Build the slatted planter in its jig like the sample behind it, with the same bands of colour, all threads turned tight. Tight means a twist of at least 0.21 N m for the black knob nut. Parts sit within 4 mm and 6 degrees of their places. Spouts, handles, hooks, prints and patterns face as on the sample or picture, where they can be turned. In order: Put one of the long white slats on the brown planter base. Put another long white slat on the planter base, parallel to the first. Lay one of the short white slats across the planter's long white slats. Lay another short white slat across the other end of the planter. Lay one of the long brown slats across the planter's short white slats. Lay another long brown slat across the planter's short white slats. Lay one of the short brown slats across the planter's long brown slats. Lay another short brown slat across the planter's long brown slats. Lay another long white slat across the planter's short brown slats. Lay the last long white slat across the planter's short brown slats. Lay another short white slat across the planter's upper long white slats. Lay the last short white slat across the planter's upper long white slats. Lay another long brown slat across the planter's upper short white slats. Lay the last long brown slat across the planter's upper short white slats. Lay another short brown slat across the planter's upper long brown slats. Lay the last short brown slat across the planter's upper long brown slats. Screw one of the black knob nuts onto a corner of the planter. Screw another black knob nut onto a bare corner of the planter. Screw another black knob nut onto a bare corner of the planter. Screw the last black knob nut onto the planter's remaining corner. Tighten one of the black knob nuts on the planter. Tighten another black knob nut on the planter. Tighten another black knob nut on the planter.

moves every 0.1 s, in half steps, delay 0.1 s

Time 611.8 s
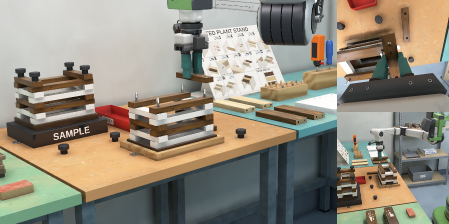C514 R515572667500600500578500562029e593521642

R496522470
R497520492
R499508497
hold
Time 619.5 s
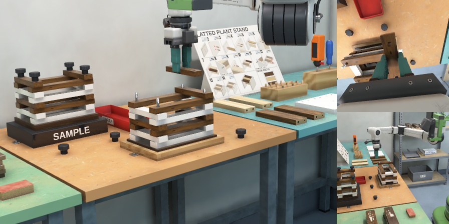C514 R506568671500600500579500562029e584518645

R444486408
R442500407
R442510407
R444518408
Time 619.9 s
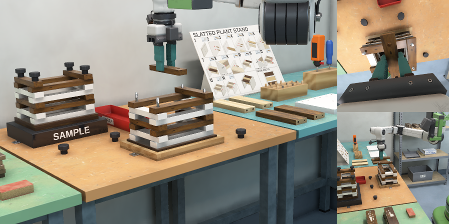C514 R494565652500600500579500562029e575516646

R446528411
R450534422500498500500
R466538449
R485536475
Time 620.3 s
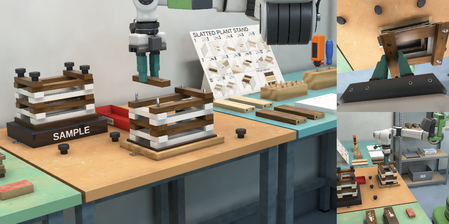C514 R482570634500600500578500562029e564518647

R498522495
hold
hold
R500498500
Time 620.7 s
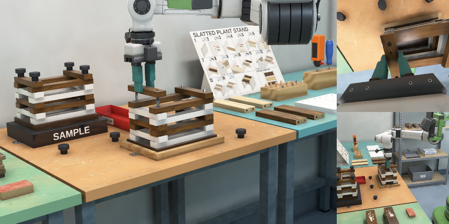C514 R480575631500600500578500563029e561521647

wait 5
R502506501
R502516501
R501524498
R501526498e498524499
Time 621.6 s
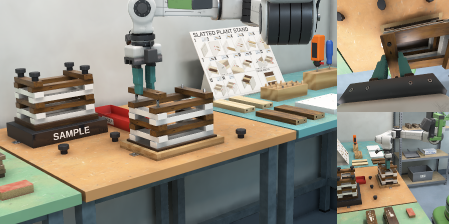C514 R481577632500600500578500563029e562522647

R500526500
R500524500500500500519
R500514500
hold
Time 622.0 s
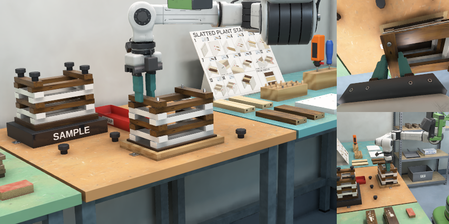C514 R481583631500600500578500563029e562526647

hold
hold
hold
hold
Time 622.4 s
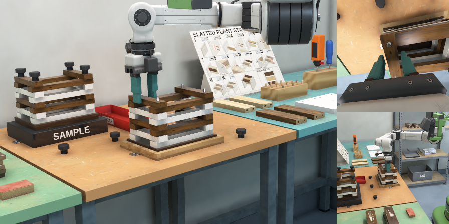C514 R481583632500600500578500563046e562526647

hold
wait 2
R500480500
R497460503500496500500
R481446518500476500500
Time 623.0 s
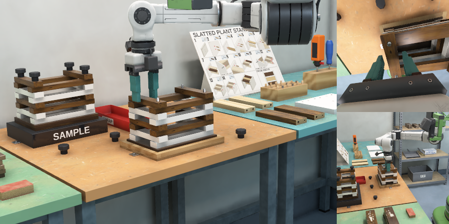C514 R480580632500600500578500563048e562525647

R463446538500452500500
R446462554500428500500
R437486564500414500500
R435512565500406500500
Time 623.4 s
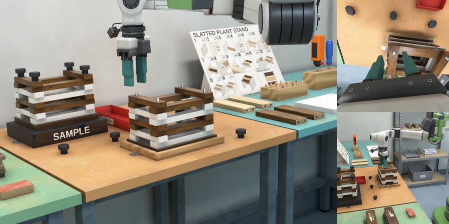C514 R472571640500600500548500588048e556519647

R441532561500404500500
R449554553502404501500
R457570546501406503500
R466582535501404503500
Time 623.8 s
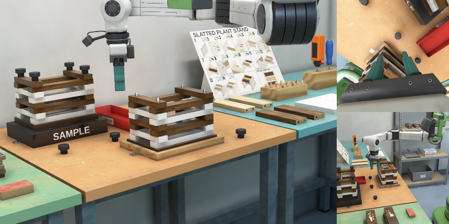C514 R460579652500600500483500598048e544521645

R475588526502404501500
R484590515502410501500
R491586509500418500500
R496568505500442500500
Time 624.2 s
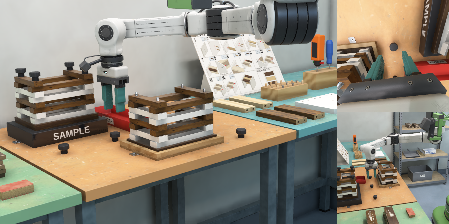C514 R456597657500600500426500568048e537530643

R497548501502470501500
R500524500502488501500
hold
hold
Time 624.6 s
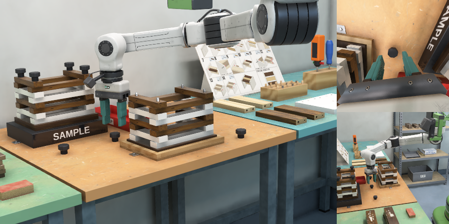C514 R455606657500600500414500550048e536536642

hold
R500512500500498500500
R500528500500496500500
R500540500
R501540498500498500500
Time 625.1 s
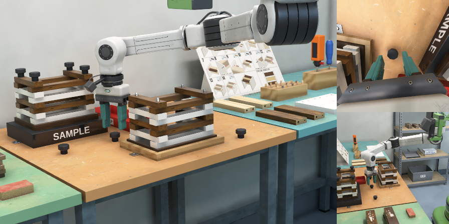C514 R455609658500600500413500549048e535537642

R501536498500498500500
R500528500500498500460
R500518500500500500460
R500506500500500500460
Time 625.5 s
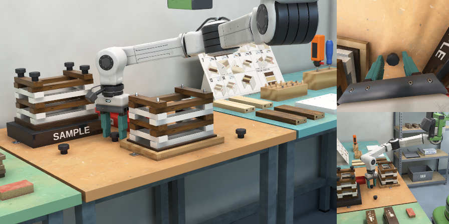C514 R455616657500600500412500548048e534541640

hold
hold
R500498500500500500460
hold
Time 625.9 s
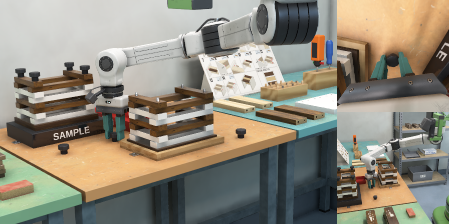C514 R455617657500600500412500548029e534541640

hold
hold
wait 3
R500480500500496500500
R503458499500488500500
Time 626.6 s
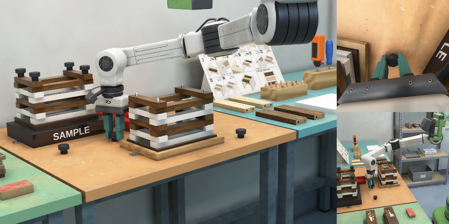C514 R455616657500600500412500547028e534541640

R503432497499464502500e515470511
R508416493500436500500e518460513
R512402488500416500500e520452514
R519400482500408500500
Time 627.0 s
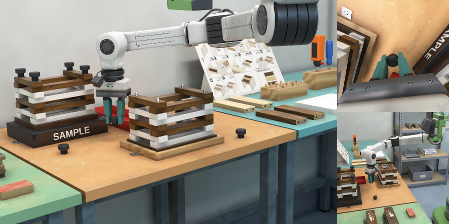C514 R456602657500600500401500517028e537535642

R524404476498406499500
R532408469499404497500
R540414461500404500500
R547422456500406500500
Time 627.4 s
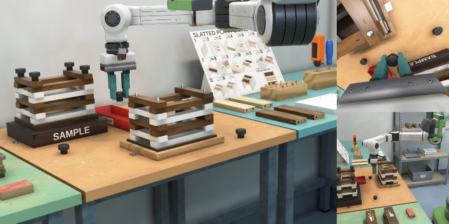C514 R462582651500600500413500451028e543524645

R554442450498410499500
R555464448499420497500
R542494462498446499500
R521516479500470500500
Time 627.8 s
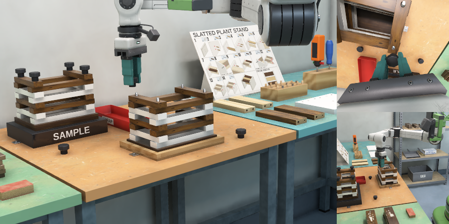C514 R473572641500600500456500410028e554517646

R507520490
hold
hold
hold
R502504501
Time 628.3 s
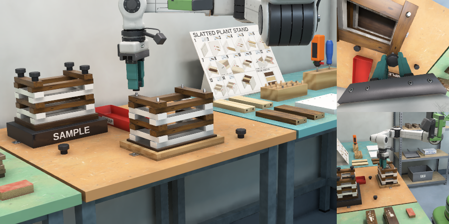C514 R474574639500600500464500407028e556519647

R502510501
R500514500
R500514500500506500500
R500508500500544500500
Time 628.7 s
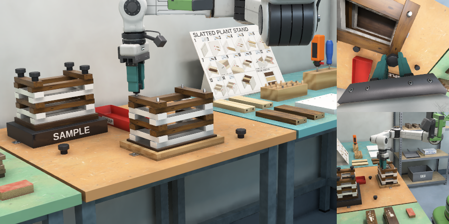C514 R474577639500600500463500407028e557520647

R500502500500586500500
R500502500500610500500
R500500500500614500500
R500500500500614500500
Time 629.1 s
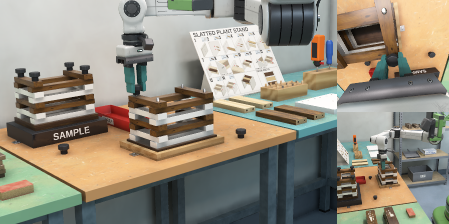C514 R474577639500600500417500444028e556520647

R500500500500612500500e502512501
R500500500500614500500
R500500500500614500500
R500500500500614500500
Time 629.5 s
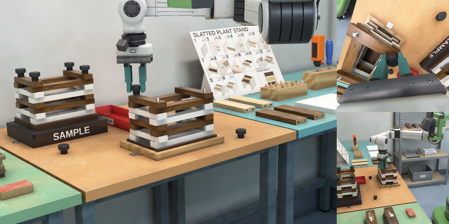C514 R474577639500600500402500522028e556521647

R500500500500614500500
R500500500500614500500
R500500500500614500500
R500500500500614500500
